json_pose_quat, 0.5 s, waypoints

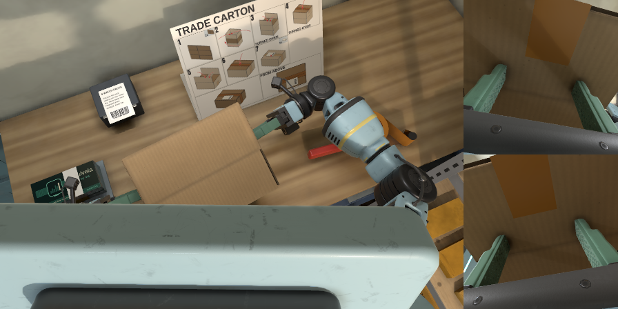R 477 -244 176, -19 98 -5, 38 2 -93, 80. L 443 56 178, 3 -100 -2, -38 -3 93, 81. Base. Camera 181 -77 967, 32 -12 -94, -38 -93 -1
{"right": {"position": [0.477, -0.244, 0.176], "rotation": [0.685, -0.696, -0.205, -0.067], "gripper": 0.080}, "left": {"position": [0.443, 0.056, 0.178], "rotation": [0.686, 0.702, -0.126, 0.146], "gripper": 0.081}, "base": [0.000, 0.000, 0.000]}

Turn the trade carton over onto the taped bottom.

{"right": {"position": [0.467, -0.216, 0.162], "rotation": [0.653, -0.708, 0.191, 0.187]}, "left": {"position": [0.433, 0.062, 0.164], "rotation": [0.676, 0.677, 0.269, -0.110], "gripper": 0.080}}
